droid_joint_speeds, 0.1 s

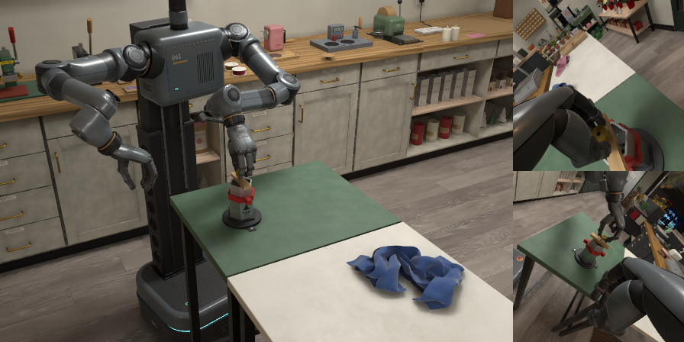R joints 40 92 -37 85 130 -80 -73, 520 -446 227, 0 0 -100, 25 97 0, 14, tips 17 31 123, 25 62 125, 6 62 124, -14 62 121. L joints 62 17 -65 97 28 -88 73, 554 -129 170, 0 1 -100, -98 18 0, 22, tips 17 -27 123, 25 -66 124, 6 -65 124, -13 -42 57. Torso joints 749. Base. Camera 1707 -999 923, -69 56 -46, 63 77 -1

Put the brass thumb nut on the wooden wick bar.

[0.00, 0.00, 0.00, 0.00, 0.00, 0.00, 0.00, 0.85, 0.000, 0.000, 0.000, 0.000, 0.000, 0.000, 0.000, 0.000, 0.000, 0.000, 0.000, 0.000, -0.05, 0.02, -0.03, 0.00, -0.04, 0.05, 0.00, 0.92, 0.000, 0.000, 0.000, 0.000, 0.000, 0.000, 0.000, 0.000, 0.000, 0.000, 0.000, 0.000, 0.000, 0.000, 0.000, 0.00]
